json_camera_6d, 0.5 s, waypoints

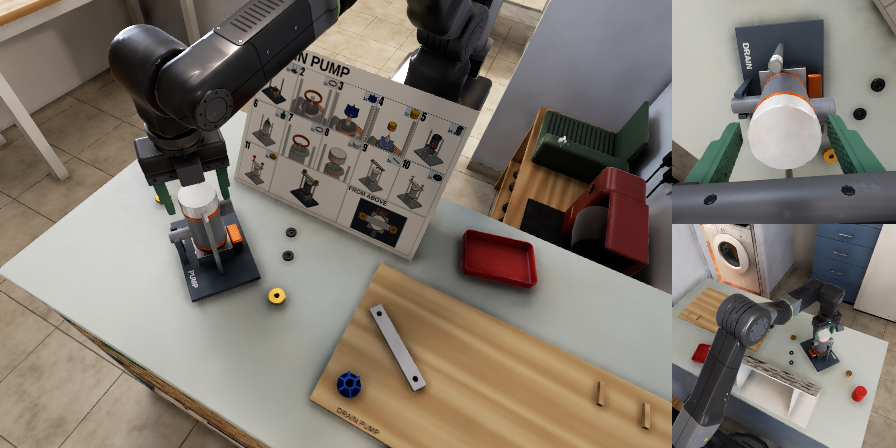R -219 -41 610, -9 59 80, 90 -30 32, 74. Base. Camera 646, 9 -59 -80
{"arm": {"position": [-0.219, -0.041, 0.610], "rotation": [-0.427, -0.752, 0.503, 0.900, -0.300, 0.315], "gripper": 0.074}, "base": [0.000, 0.000, 0.000]}

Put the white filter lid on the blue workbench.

{"arm": {"position": [-0.218, -0.042, 0.611], "rotation": [-0.427, -0.751, 0.503, 0.900, -0.300, 0.316], "gripper": 0.050}, "base": [0.000, 0.000, 0.000]}
